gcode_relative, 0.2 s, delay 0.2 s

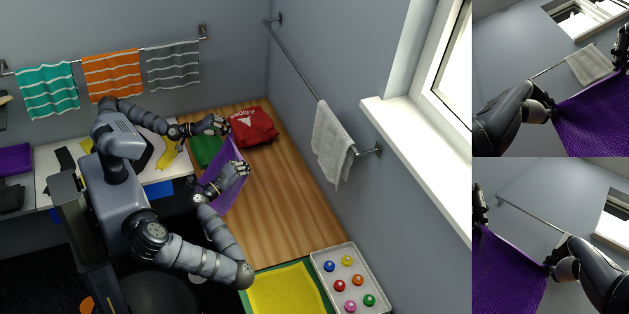R 512 -9 1070, 91 19 -37, 37 7 93, 0, tips 14 40 124, 22 51 126, 5 50 127, -13 47 122, -28 49 109. L 540 192 1070, 82 -43 -37, -33 18 -93, 0, tips 15 -40 125, 21 -53 126, 2 -50 125, -12 -47 122, -28 -49 109. Base. Camera -45 -1083 2397, 30 62 -73, 90 -44 -1

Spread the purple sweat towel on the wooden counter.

T2 G91 G1 X0.3 Y0.2 Z-0.2
M100 (base) 17.7 0.0 0.0
